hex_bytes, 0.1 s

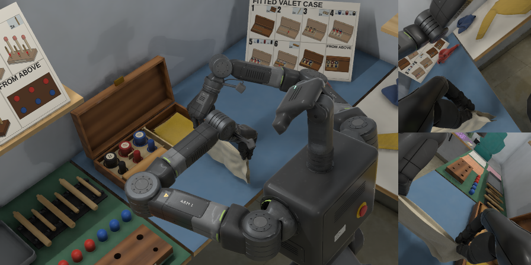R -46 1359 1433, 0 100 0, -68 0 -73, 0, tips 15 36 125, 24 47 125, 7 48 126, -10 43 56, -22 42 51. L 84 1359 1309, -1 100 0, -68 0 -73, 0, tips 14 -39 125, 26 -47 125, 6 -50 126, -10 -43 56, -22 -42 51. Base. Camera 1496, -3 69 72, 100 5 0

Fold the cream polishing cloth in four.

7EA801808800800800FF78008008008008008008008008008008008008008008007EC802809800800800FE8800800800800800800800800800800800800800800800800800800
